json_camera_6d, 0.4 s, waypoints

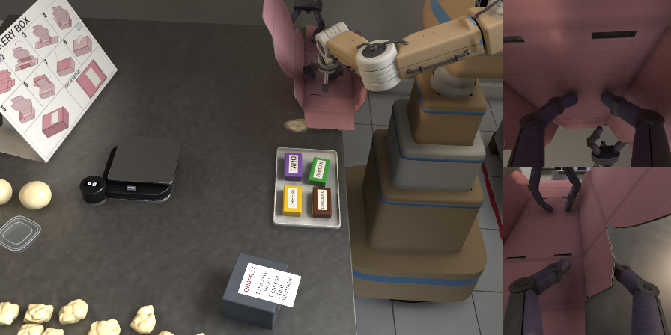R 169 -425 1913, -15 97 -21, -98 -12 12, 42, tips 0 -30 146, 0 29 147. L 215 -281 1794, 1 14 99, -100 -7 2, 29, tips 0 26 144, 0 -20 144. Base. Camera 1114, 2 -69 -72
{"right": {"position": [0.169, -0.425, 1.913], "rotation": [-0.094, -0.226, -0.970, -0.985, -0.121, 0.124], "gripper": 0.042, "thumb": [0.000, -0.030, 0.146], "index": [0.000, 0.029, 0.147]}, "left": {"position": [0.215, -0.281, 1.794], "rotation": [-0.067, 0.988, -0.140, -0.998, -0.065, 0.017], "gripper": 0.029, "thumb": [0.000, 0.026, 0.144], "index": [0.000, -0.020, 0.144]}, "base": [0.000, 0.000, 0.000]}

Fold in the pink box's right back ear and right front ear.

{"right": {"position": [0.223, -0.422, 1.880], "rotation": [-0.074, -0.212, -0.974, -0.987, -0.122, 0.102], "gripper": 0.042, "thumb": [0.000, -0.030, 0.146], "index": [0.000, 0.029, 0.147]}, "left": {"position": [0.220, -0.273, 1.799], "rotation": [-0.058, 0.987, -0.149, -0.998, -0.054, 0.032], "gripper": 0.039, "thumb": [0.000, 0.029, 0.146], "index": [0.000, -0.027, 0.146]}, "base": [0.000, 0.000, 0.000]}
